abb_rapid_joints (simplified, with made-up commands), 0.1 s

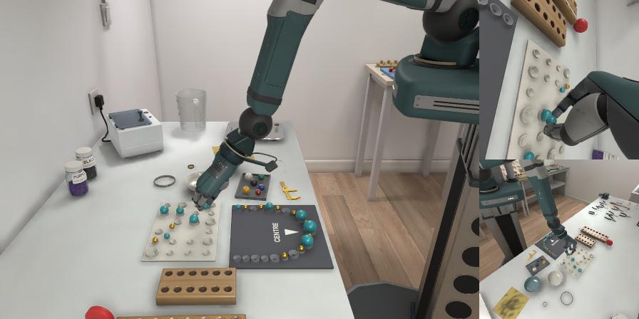R joints -36 63 99 -23 -45, 539 332 60, 40 -24 -89, 33 94 -10, 5, tips 15 32 124, 16 60 125, 7 44 67. Torso joints 769. Camera 172 1036 570, 33 -83 -44, -93 -36 -1
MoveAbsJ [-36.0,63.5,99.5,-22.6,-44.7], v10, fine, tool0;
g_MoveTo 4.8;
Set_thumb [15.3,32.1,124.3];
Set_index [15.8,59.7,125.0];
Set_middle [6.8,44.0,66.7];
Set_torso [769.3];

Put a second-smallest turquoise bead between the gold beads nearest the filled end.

MoveAbsJ [-35.4,60.5,109.4,-28.1,-46.8], v400, fine, tool0;
g_MoveTo 0.0;
Set_thumb [15.2,38.1,122.5];
Set_index [16.6,55.3,124.0];
Set_middle [6.7,43.9,66.5];
